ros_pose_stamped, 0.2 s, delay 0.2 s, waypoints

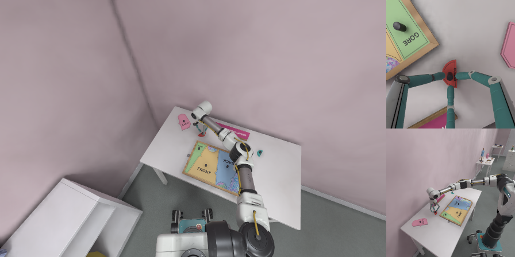R 734 -107 38, 0 -1 -100, 100 4 0, 25, tips 0 -20 199, 16 10 199, -16 9 199. Base. Camera 84 -8 1061, 56 -2 -83, -4 -100 0
pose: {position: {x: 0.7344, y: -0.1068, z: 0.0385}, orientation: {x: 0.692, y: 0.721, z: -0.003, w: 0.002}}
gripper: {position: 0.0251}
thumb: {thumb_x: 0.0000, thumb_y: -0.0197, thumb_z: 0.1989}
index: {index_x: 0.0160, index_y: 0.0096, index_z: 0.1988}
middle: {middle_x: -0.0159, middle_y: 0.0094, middle_z: 0.1987}
base: {forward: 0.0000, left: 0.0000, turn_left: 0.000}

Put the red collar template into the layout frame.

pose: {position: {x: 0.7329, y: -0.1066, z: 0.0230}, orientation: {x: 0.695, y: 0.719, z: -0.003, w: 0.001}}
gripper: {position: 0.0116}
thumb: {thumb_x: 0.0000, thumb_y: -0.0117, thumb_z: 0.1979}
index: {index_x: 0.0080, index_y: 0.0046, index_z: 0.1968}
middle: {middle_x: -0.0079, middle_y: 0.0044, middle_z: 0.1967}
base: {forward: -0.0001, left: 0.0004, turn_left: 0.000}
